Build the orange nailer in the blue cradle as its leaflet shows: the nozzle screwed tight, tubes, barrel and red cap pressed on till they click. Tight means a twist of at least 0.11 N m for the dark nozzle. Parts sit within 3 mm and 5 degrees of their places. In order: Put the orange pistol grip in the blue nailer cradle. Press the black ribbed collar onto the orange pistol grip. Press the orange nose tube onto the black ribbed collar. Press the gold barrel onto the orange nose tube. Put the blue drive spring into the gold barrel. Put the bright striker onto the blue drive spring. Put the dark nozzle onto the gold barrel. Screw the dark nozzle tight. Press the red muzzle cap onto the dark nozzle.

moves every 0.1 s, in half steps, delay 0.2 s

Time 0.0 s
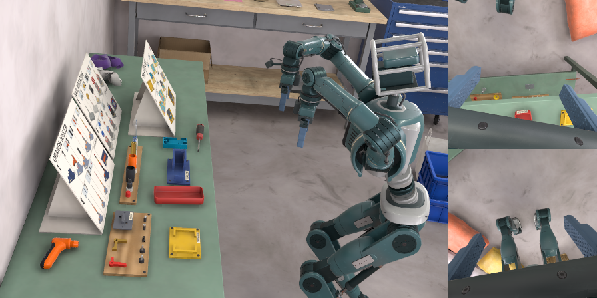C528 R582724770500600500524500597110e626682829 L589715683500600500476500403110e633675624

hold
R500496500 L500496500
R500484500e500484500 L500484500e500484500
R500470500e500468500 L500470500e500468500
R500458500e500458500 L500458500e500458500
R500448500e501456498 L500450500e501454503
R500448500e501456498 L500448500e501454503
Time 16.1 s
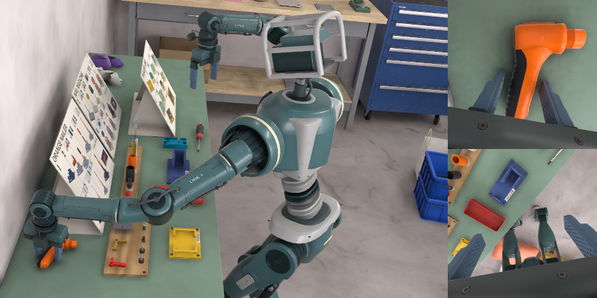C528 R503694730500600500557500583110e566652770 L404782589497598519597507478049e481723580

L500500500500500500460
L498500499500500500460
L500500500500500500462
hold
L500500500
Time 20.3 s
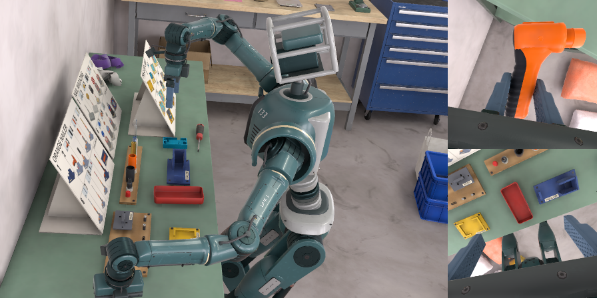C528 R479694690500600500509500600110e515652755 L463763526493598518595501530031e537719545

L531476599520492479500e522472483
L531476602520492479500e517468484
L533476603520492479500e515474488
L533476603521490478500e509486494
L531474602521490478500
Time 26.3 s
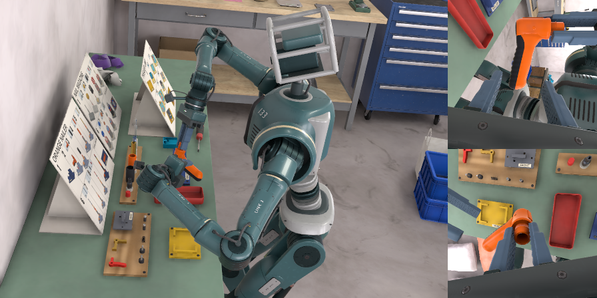C528 R490723665480594472463519591020e509664756 L496727636540536584541411519055e534730551

R494534605508534486500
R495534603508534486500
R495534603508534486500
R495532603508534486500
R497532604510534487500e543516552
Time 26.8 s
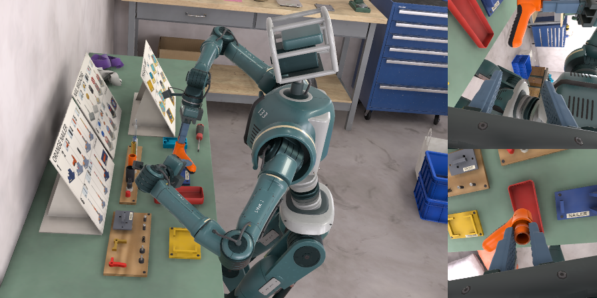C528 R489732693485598485496515599020e518669775 L496727636540536584541411519055e534730551

R497532604510534487500e544512546
R496532601508534486500
R495532600508534486500
R496532594509532489500
R498532567507522493500
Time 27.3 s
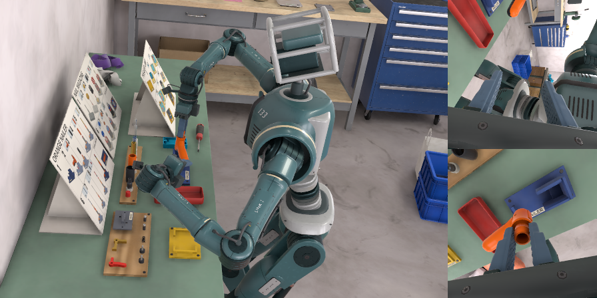C528 R488741721495600496529505596020e530675788 L496727636540536584541411519055e534730551

R500532538503512495500
R499520516
hold
hold
hold
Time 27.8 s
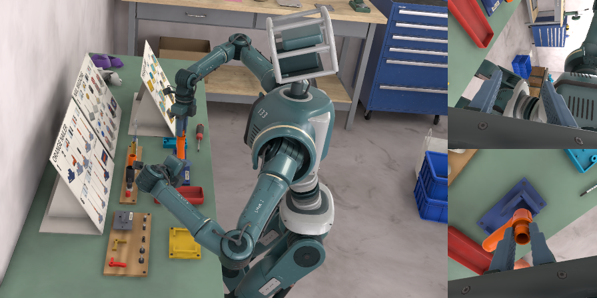C528 R487748734500600500542500591020e534679791 L496727636540536584541411519055e534730551

hold
R497510498500502500500
R498522496501502498500
R498526496
R498526499
R500530500e493504496
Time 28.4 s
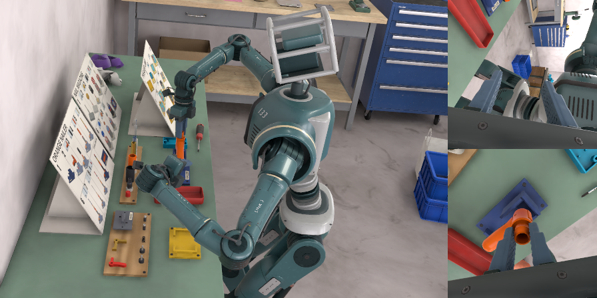C528 R487751734501600501543499590020e532680790 L496727636540536584541411519055e534730551

R500534500
R498532499
R498532499
R499526502
R502524497
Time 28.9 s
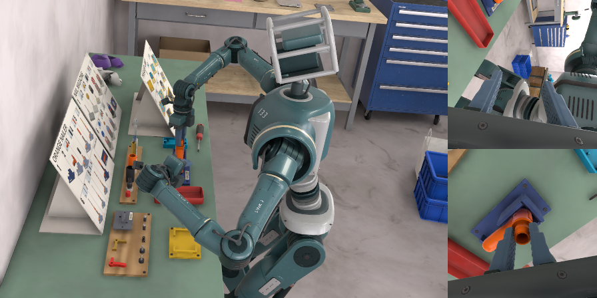C528 R487760734501600501543499590020e530682790 L496727636540536584541411519055e534730551

R503520495
hold
R503516492499500497500
hold
R504516490499500497514
hold
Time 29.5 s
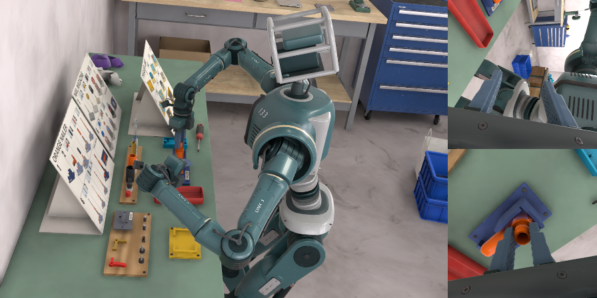C528 R487761735500600500543500590020e531683790 L496727636540536584541411519055e534730551

R501512494
hold
hold
hold
hold
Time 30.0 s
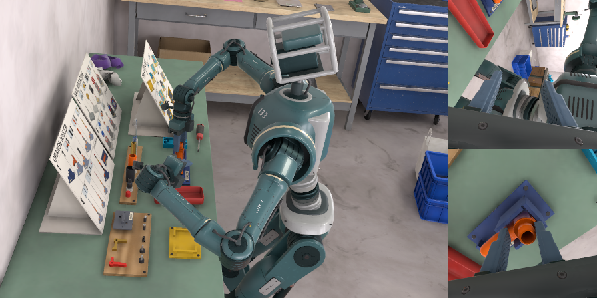C528 R487763734501600500543499590034e530684790 L496727636540536584541411519055e534730551

R499500502496500500500
R501498503491500499500
R500498504487498499500
R500498504484498499500
R500498504486500500500
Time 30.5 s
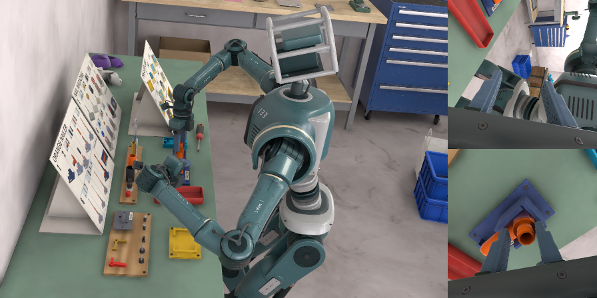C528 R487763734501600494543505590034e532685792 L496727636540536584541411519055e534730551

R501498503488500500500
hold
hold
hold
R500500500500500500466
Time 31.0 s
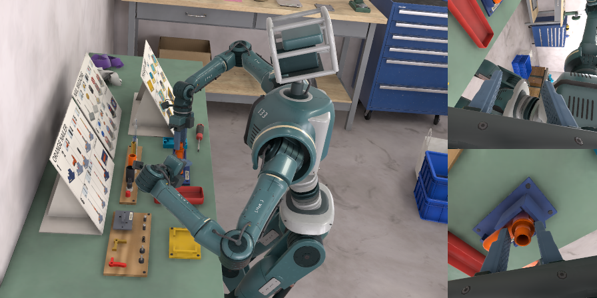C528 R487763735502599486543512590034e536686794 L496727636540536584541411519055e534730551

hold
hold
hold
hold
hold
hold
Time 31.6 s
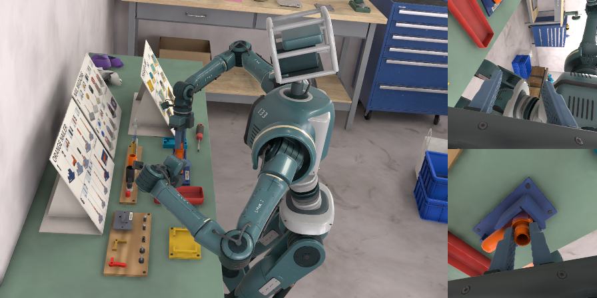C528 R487763735502599486543512590020e536686794 L496727636540536584541411519055e534730551

hold
R500486500
R500474500503500499500
R501474498509500501500
R500478496516500501500
R500482496518502502500
R501484498516502501500
